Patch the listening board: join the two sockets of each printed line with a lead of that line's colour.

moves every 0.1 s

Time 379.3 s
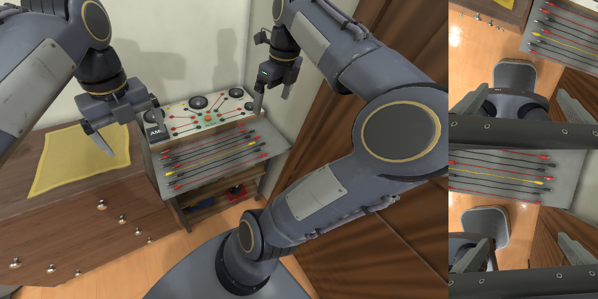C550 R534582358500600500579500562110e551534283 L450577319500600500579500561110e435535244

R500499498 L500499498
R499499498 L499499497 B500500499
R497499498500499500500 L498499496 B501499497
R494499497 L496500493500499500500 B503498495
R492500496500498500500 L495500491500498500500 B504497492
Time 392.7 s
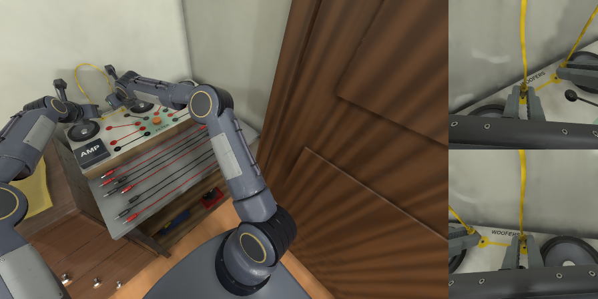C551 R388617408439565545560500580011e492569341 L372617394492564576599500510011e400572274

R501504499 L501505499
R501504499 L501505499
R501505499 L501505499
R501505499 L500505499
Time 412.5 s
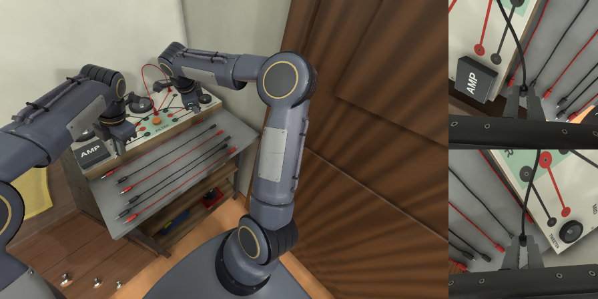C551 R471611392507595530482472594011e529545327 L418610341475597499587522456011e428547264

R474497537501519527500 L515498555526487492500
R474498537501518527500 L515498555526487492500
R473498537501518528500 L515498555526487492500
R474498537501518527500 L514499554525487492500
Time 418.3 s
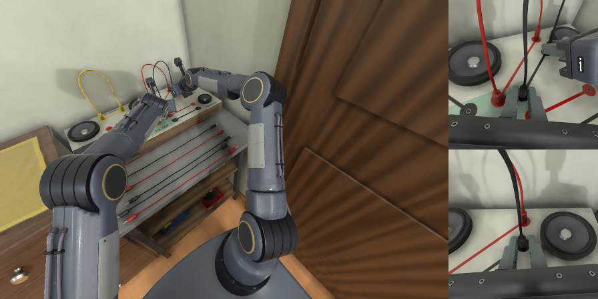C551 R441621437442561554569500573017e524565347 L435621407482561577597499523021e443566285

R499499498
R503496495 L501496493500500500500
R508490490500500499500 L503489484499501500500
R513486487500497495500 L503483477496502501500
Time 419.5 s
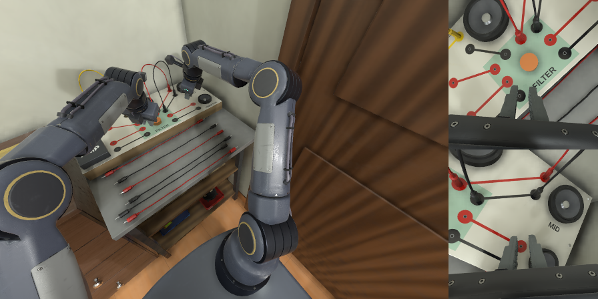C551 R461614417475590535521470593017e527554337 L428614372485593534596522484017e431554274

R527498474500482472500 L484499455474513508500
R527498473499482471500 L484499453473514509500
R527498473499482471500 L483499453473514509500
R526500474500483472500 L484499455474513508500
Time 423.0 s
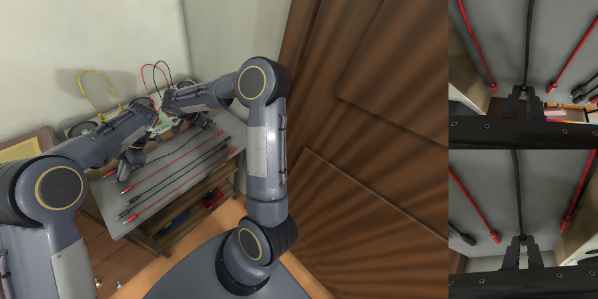C551 R487630392546579540436498577011e520549332 L413630327454579460567502426011e433557277

R492465495499512519500 L504463507517492493500
R484462495499516525500 L501460516523489491500
R475463496498517528500 L498463527525487490500
R464472498498517528500 L493475537526487490500
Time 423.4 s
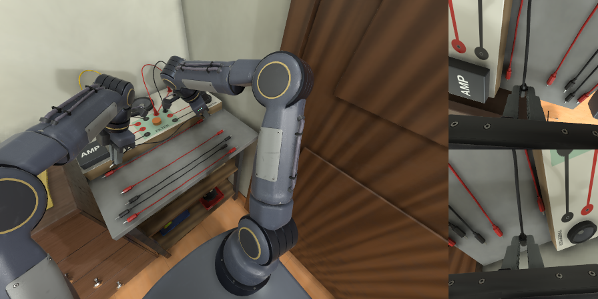C550 R480615390524592531458481589011e527544326 L413614335469593481579514440011e428550268

R457483500498517528500 L489486544526487490500
R453491501498517529500 L486494548526487490500
R452495502498518530500 L486497549527487490500
R452498502499518529500 L486498548527487490500
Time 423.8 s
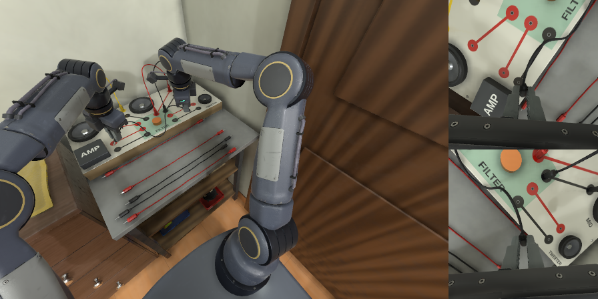C551 R460610391490596526494473596011e527545327 L408610355485598514591520464011e422552268

R452498502499517529500 L485498548527487490500
R451498502499517529500 L485499549528487490500
R451498503498517530500 L485498550528487490500
R452499502498517529500 L486499548527488490500
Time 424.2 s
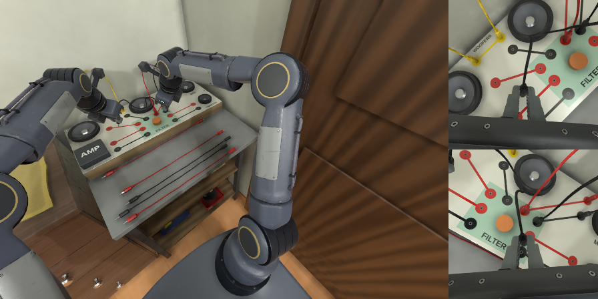C551 R442609392461587530526479594011e527546328 L403609374492589545598516487011e417556270

R455501502499517528500 L487501546526488491500
R462504500499514523500 L489504537522490492500
R470507500499510518500 L492507530517492494500
R477513499500506512500 L494514523511495496500
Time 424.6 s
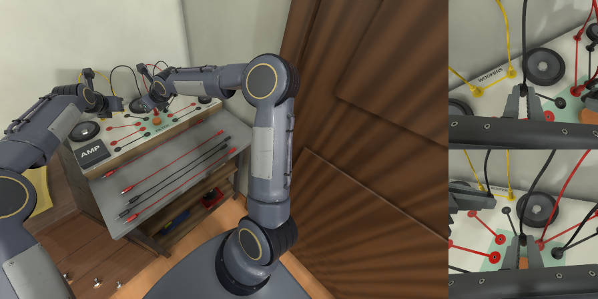C551 R424610394439569540552496586011e522547329 L397610393493569572600503507011e413561274

R483516499501503506500 L496518517505498498500
R490513499 L497514509
R497507499 L499507502
R501501498500500500500
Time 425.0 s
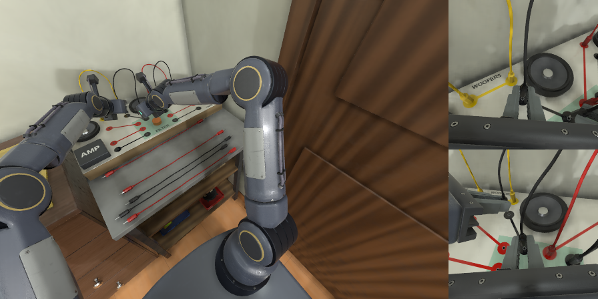C551 R418616394436564543556500583011e517548330 L395616399492564576599499511011e413566277

R501500499
hold
hold
hold
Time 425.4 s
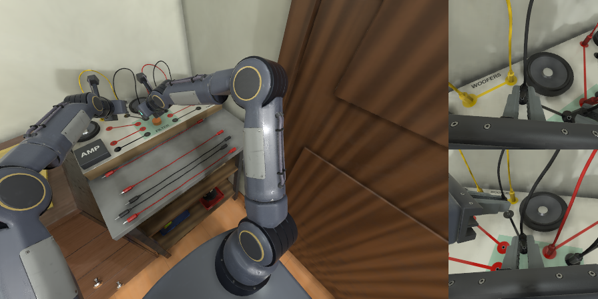C551 R418617394436564543556501583011e517548330 L396617399492564576599500510011e413566277

hold
L501499499
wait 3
R500500498 L500501499501500500500
R500502498 L500503499
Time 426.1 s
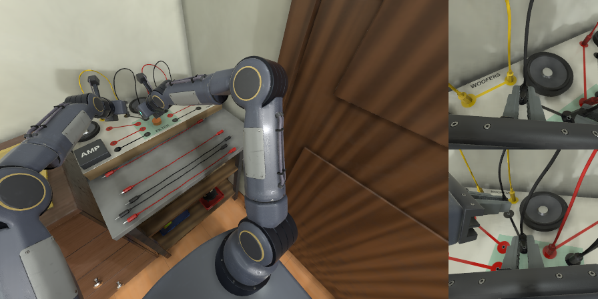C551 R418617394436564543556500583011e517548330 L396617399492564576599500510011e413566278

R500503499499500499500 L500504498
R500505499 L500505498
R500505499500500500500 L500505499
R500505499 L501505499
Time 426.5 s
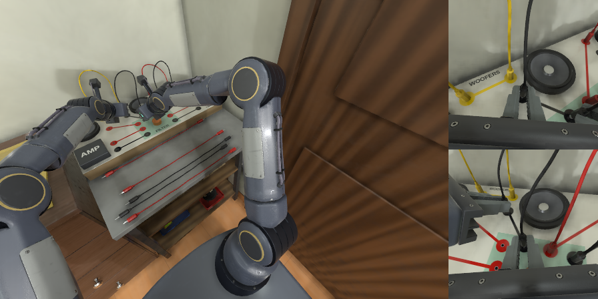C551 R418619394436564542556501583011e516549331 L396619399492564577599500510011e412567278

R500505499 L501505499
R500506499 L500507499
R500507499 L500508499
R500507498 L501508498
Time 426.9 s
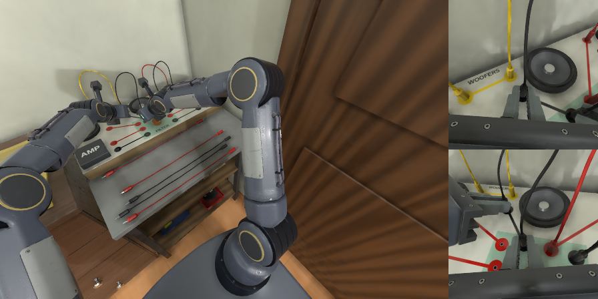C550 R418621394436564543556501583011e515549332 L396621399492563577599500510011e412567278

R501509498 L501509498
R501510498 L501511498
R501512498 L501513498
R501513498 L501515498
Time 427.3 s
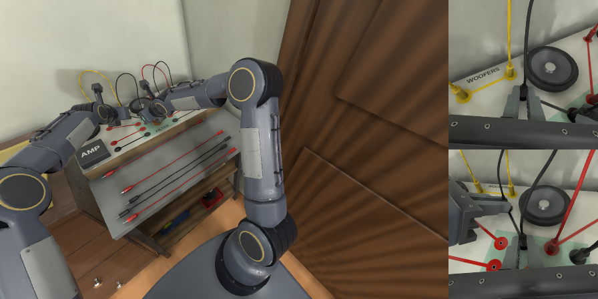C550 R418622394435563543556500583011e515549332 L395622399492562578599500511011e411567278

R501513498 L501514498
R501515498 L501516497
R501518498 L501519497
R502520498 L501521497
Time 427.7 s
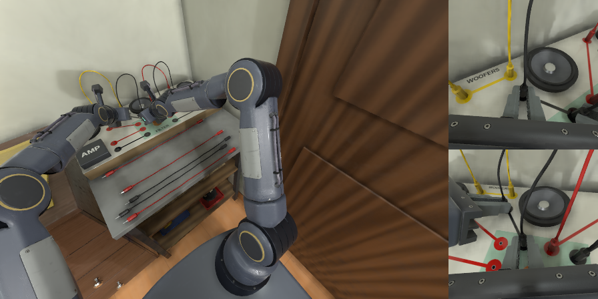C550 R417622395434561544556500583011e514549332 L395622400492560579599500511011e411567279

R500500500500500500500 L500500500500500500500
R500500500499500499500
hold
hold
hold
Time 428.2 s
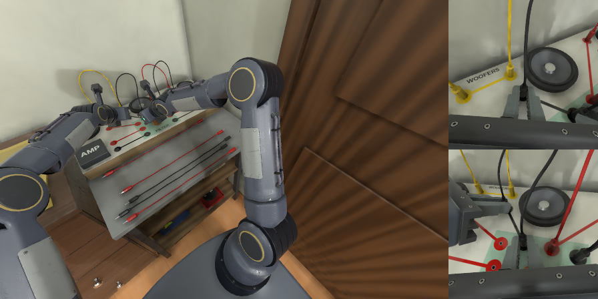C550 R418622394434561544556500583011e515549331 L396622399492561579599500511011e411567277

hold
R500499500 L500499500
R500498500 L500498500
L500498500500500500500
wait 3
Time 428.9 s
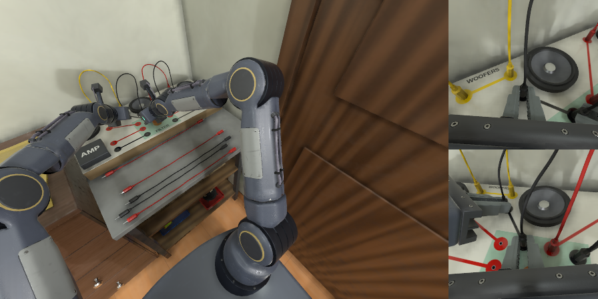C551 R418622394434562543555501583011e515549331 L396622399492561579599500510011e412567277

hold
R500498500501500500510 L500498500501500500510
R500498500501500500506 L500498500501500500506
hold
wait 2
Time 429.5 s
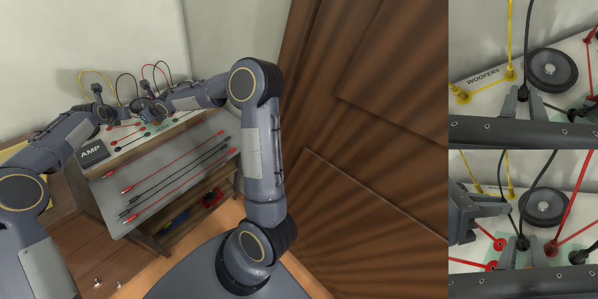C551 R418622394434561544556500583021e515549331 L396622399492561579599499511017e412567277

L500499499
R503496496 L500495494499500501500
R510490492500499498500 L501489485498501501500
R516486490500496494500 L504485477495503502500
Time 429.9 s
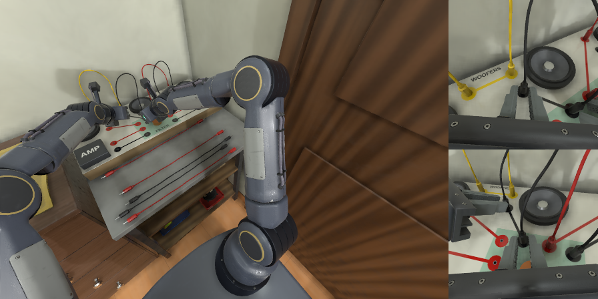C551 R421619392435563543554499584017e517548330 L396619395492563578600501509017e412564275

R519486490501492488500 L504485474489506504500
R523488493502487481500 L505488471483509506500
R529489496502483476500 L506491464478511508500
R535492498502482473483 L508493458475513509483
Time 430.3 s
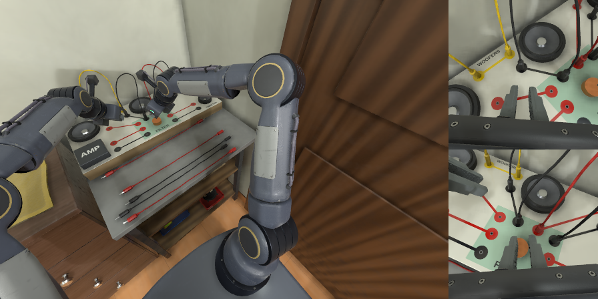C551 R432614390449579533533483593017e525547330 L398614382494580559599512494017e412558270

R536494499502482473500 L508495457475513509500
R537496501502481472500 L508495456474514510500
R538497502502481471500 L508496455474514510500
R538496502503481471500 L508497456474513510500
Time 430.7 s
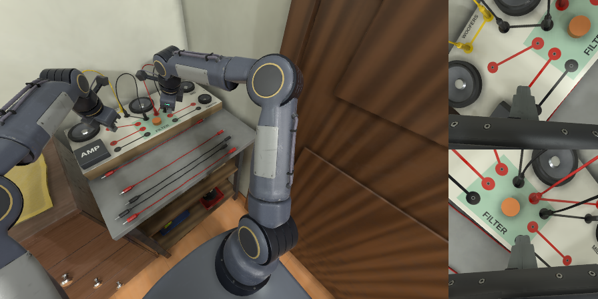C551 R448612391477594525496474596000e525548330 L401613363490596527593518468000e416555269

R537496502503481472500 L508497456474513510500
R537499502503482472500 L509497456474513509500
R538501503503482471500 L508498455473513510500
R533507503502482473500 L506505459474513510500
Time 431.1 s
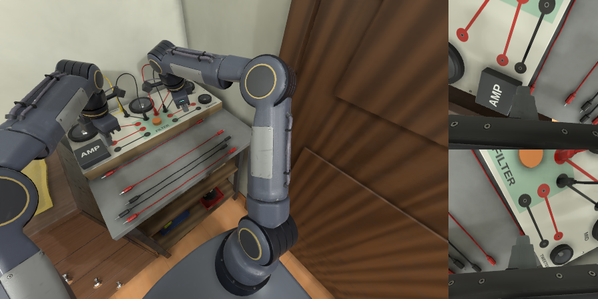C551 R462612392506596526464478591000e522548331 L404611347480598497583515447000e422553270

R528518504502481473500 L506515462474513509500
R518524504503483475500 L503522472477512508500
R509524503503486478500 L500525484480510508500
R503522502502490484500 L499526493485508506500
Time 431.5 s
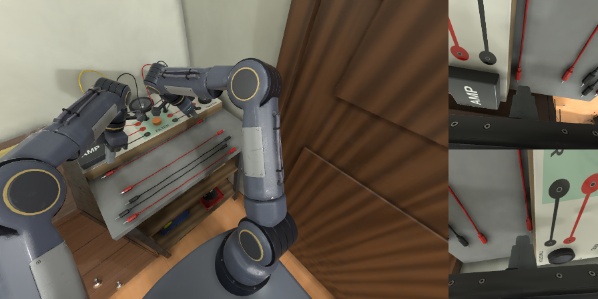C551 R471622394535587535435496576000e515551333 L406621335463587468570503428000e427556275

R499520502501494491500 L498524499491505503500
R499515501500497495500 L498519500496502502500
R499509500 L498511500
L499504499500500500500
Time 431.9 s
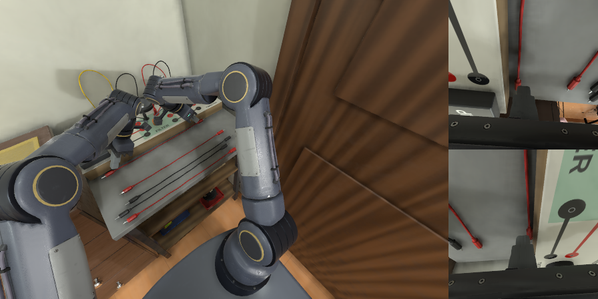C551 R471628395540584536432500574000e511553335 L405628335460584464568500426000e428561279

R500501499 L500501499
hold
hold
hold
R504500504503500497500 L494501494498500503500
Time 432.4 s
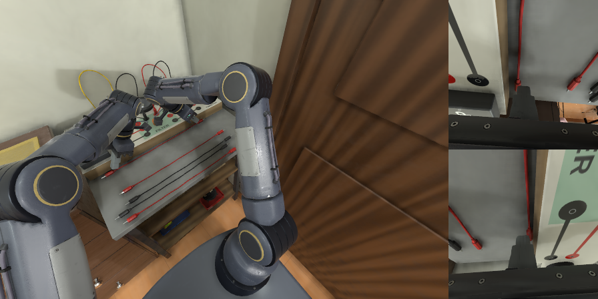C551 R471629395539585536432500574000e511554335 L405629335461584464568500426000e428561280

R509502509505500495500 L489504489496500505500
R510504510506500494500 L488505489495500506500
R508503508506500494500 L490503491495500506500
R506504505 L494504493496500504500
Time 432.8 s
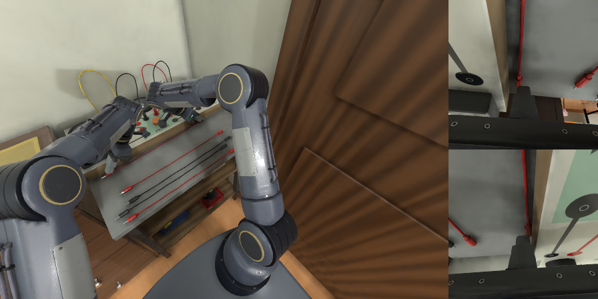C551 R474630399546578543432500574000e509555336 L400630331454578458568500426000e429562280

R505505502501500498500 L496505494
R504503499 L499503495
R503500496 L502500495
R504498495 L505500494
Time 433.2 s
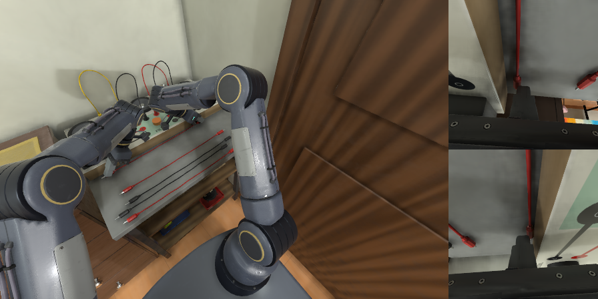C551 R476632399547577543432500574000e509555336 L400632329453577457568500426000e429562280

R505498495 L505499494
R503497496 L503496496
R500494498 L500494499
R496495502 L496495503
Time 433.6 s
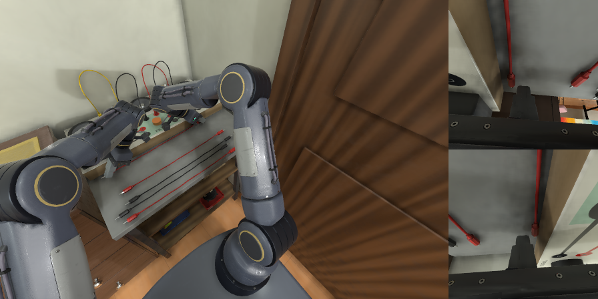C551 R477631398547577543432500574000e510554335 L401631328453577457568500426000e429560279

R494498506 L494499506
R495502505 L495503504
R498504501 L498505501
R502502497 L501503497
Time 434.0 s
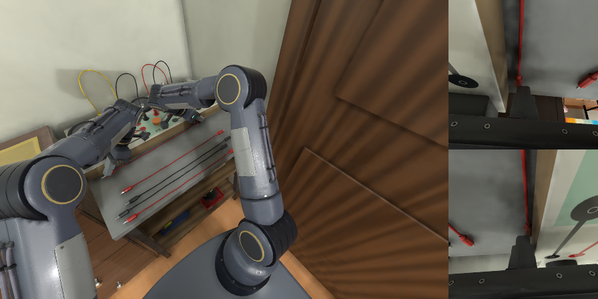C551 R475631400547577543432501574000e509555336 L399632330453577457568500426000e429562281

R504500495 L504500495
R504499494 L505500494
R504499495e506499501 L504499494
R503496496 L502496496
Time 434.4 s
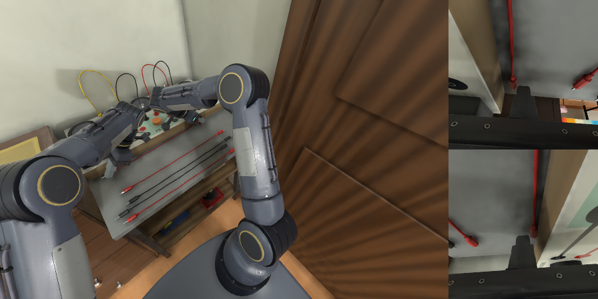C551 R477632398547577543432500574000e510554336 L401632328453577457568500426000e429561279

R500494499 L501494499
R496495502 L497496503
R494498505 L494499506
R495502504 L495502504
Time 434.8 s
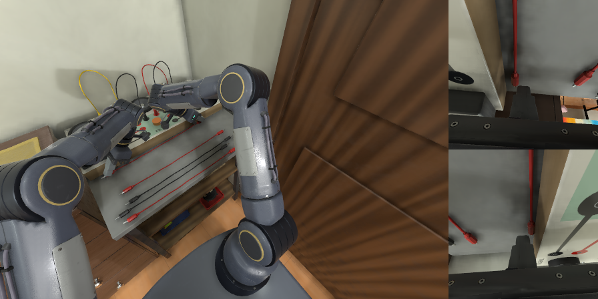C551 R476630399547577543432500574000e510555336 L400631330453577457568500426000e429562280

R498505501 L498504500
R502502497 L501503497
R504500495 L503501495
R504499495 L504500494
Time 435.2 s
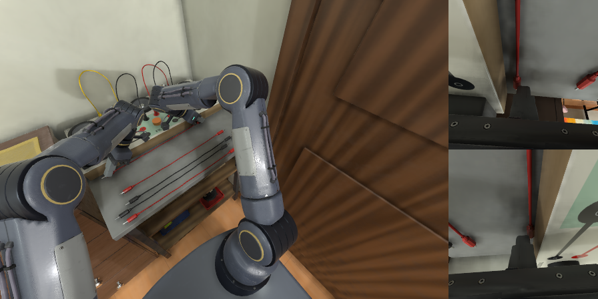C551 R476632399547577543432500574000e510555337 L400632329453577457568500426000e429562280

R504499495 L504499495
R502496496 L503496496
R500494498 L501494498
R497495502 L498495502
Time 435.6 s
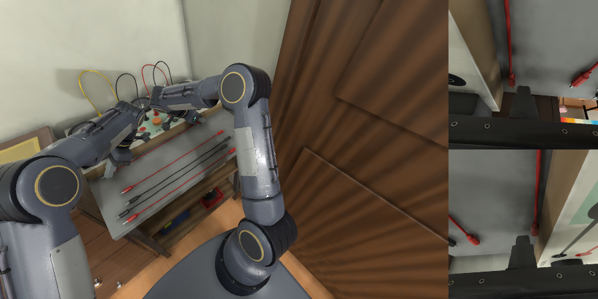C551 R477631398547577543432500574000e511554336 L401631328453577457568500426000e429560279

R496498504 L495498504
R497502503 L496503503
R499504500 L499505500
R502502497 L502503497
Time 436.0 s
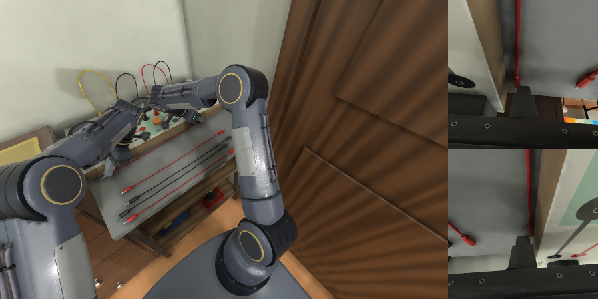C551 R476632399547577543432501574000e510555337 L400632330453577457568500426000e429562280

R504500495 L503500495
R504499494 L504499494
R503499495500500500517 L504499494500500500517
R502496496 L503497496
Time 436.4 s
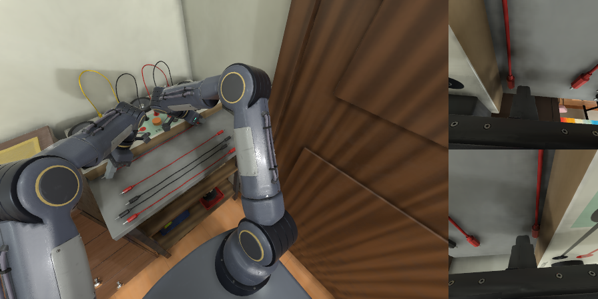C551 R477632398547577543432501574000e511554336 L401632328453577457568500426000e429560279

R501493498 L501494499
R497492498 L501492502
R494492497 L502492505
R495497498 L502497503
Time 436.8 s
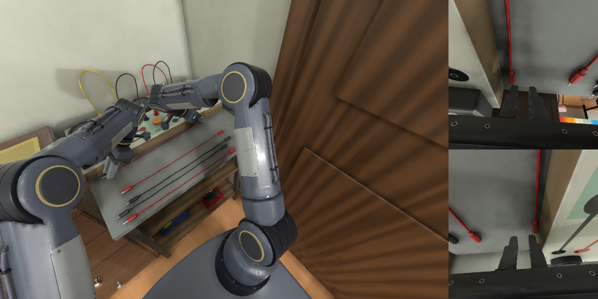C551 R476629397547577543432500574017e511553335 L402629329453577457568500426017e430560279

R499501499 L501502500
hold
hold
R500499499
hold
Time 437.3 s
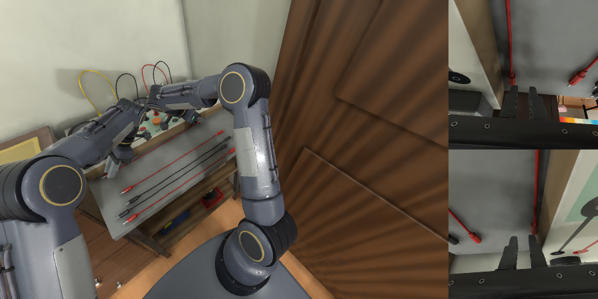C551 R476630397547577543432501574017e510553335 L402630329453577457568500426017e430561280

R499499499500500501483 L500499500501500500483
R494495496498500503500 L502495505503500497500
R490492494496500506500 L505492509505500494500
R487494493495500507500 L506494511506500494500
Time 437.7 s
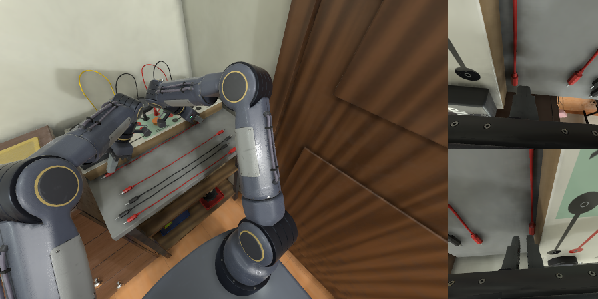C551 R473628396543581540432499574003e511553335 L404628332457581461568500426000e429560279

R488499493495500506500 L505498511506500495500
R493502495497500503500 L503502506503500497500
R498503497 L501503501
R500502499 L500502499
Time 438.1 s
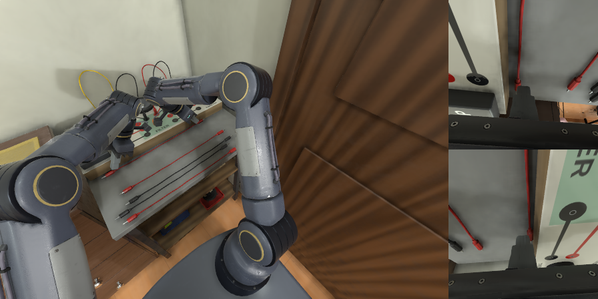C551 R470629394539584537432499574000e511553335 L405629335460584464568500426000e428561279

hold
hold
hold
R504500504502500497500 L495502494498500502500
R509502510504500494500 L489503489496500505500
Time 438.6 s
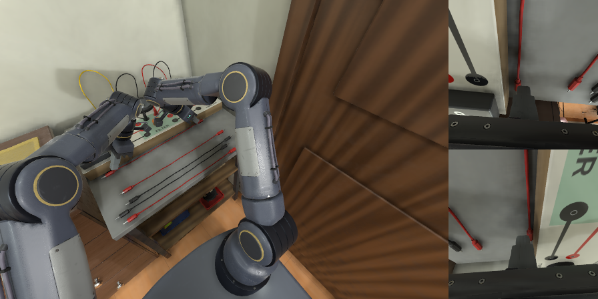C551 R471629395541583538432500574000e511554336 L404629334459583463568500426000e428561280

R510503511505500493500 L488504489494500506500
R508502509506500494500 L491503491495500505500
R506503506 L494504493497500503500
R504504502 L497504495
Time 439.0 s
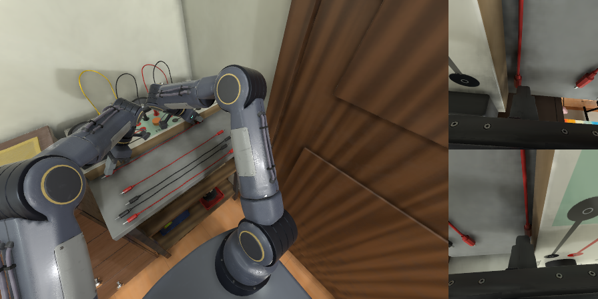C551 R475631400547577543432500574000e509555336 L400631330453577457568500426000e429562280

R504503499 L500503495
R504501496 L502501495
R505499495 L504500494
R504498495 L504499494
